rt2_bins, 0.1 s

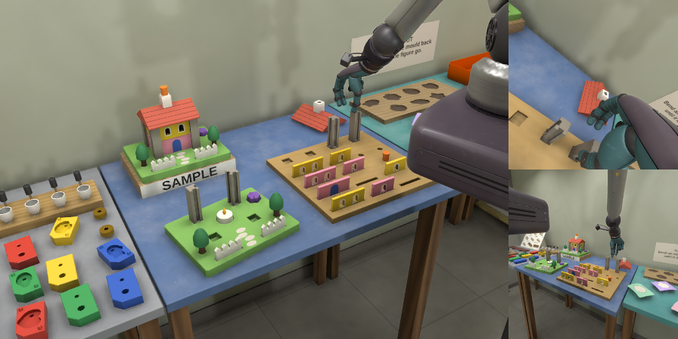R 561 -249 122, 0 0 -100, 97 -24 0, 39, tips 15 20 125, 23 73 125, 6 74 125, -10 40 66, -21 39 59. Base. Camera -181 748 671, 64 -56 -52, -67 -74 -4

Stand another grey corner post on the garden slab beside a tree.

0 128 125 121 128 128 128 152 128 128 128 128 128 128 128 128 128 128 128 128 128 128 128 128 128 128
